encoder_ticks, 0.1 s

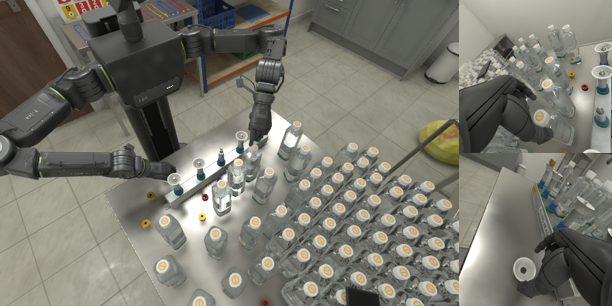R joints 99 68 -124 132 86 -31 3, 351 -141 55, -18 11 -98, 50 87 0, 37, tips 13 5 104, 13 73 105, 5 37 62, -8 34 55, -18 33 50. L joints 98 51 -83 105 96 -63 16, 523 121 249, -9 -11 -99, -75 66 0, 36, tips 13 -6 104, 12 -73 105, 5 -37 63, -8 -34 55, -18 -32 50. Torso joints 688. Base. Camera 831 -242 823, -43 38 -82, 64 77 3
3173,2818,636,3551,3023,1698,2078,37,13,5,104,13,73,105,5,37,62,-8,34,55,-18,33,50,3158,2626,1099,3238,3139,1332,2232,36,13,-6,104,12,-73,105,5,-37,63,-8,-34,55,-18,-32,50,688,0,0,2048

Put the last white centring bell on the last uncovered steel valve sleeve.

3105,2797,649,3526,2963,1728,2100,37,13,5,104,13,74,105,6,37,63,-8,34,56,-18,33,50,3160,2626,1100,3237,3140,1330,2232,37,13,-5,105,12,-73,105,5,-37,63,-9,-34,56,-17,-32,49,687,0,0,2048
